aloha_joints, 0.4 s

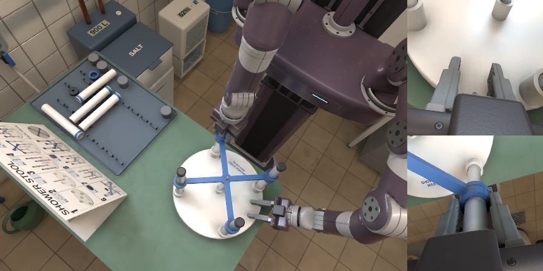R joints -25 13 75 91 -18 1 49, 272 -91 205, 0 -1 -100, -10 -100 1, 37. L joints 27 102 14 75 -88 -57 -13, 361 131 46, 30 -79 -53, -93 -36 0, 36. Torso joints 981. Base. Camera 648 16 968, -39 -18 -90, -60 79 10
[0.467, 1.788, 0.248, 1.303, -1.544, -1.001, -0.234, 0.39, -0.436, 0.231, 1.311, 1.583, -0.319, 0.021, 0.853, 0.39, 0.981, 0.000, 0.000, 0.000]

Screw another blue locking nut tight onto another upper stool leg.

[0.459, 1.806, 0.224, 1.310, -1.533, -0.989, -0.233, 0.39, -0.428, 0.293, 1.243, 1.615, 0.128, -0.001, 1.322, 0.29, 0.981, 0.000, 0.000, 0.000]
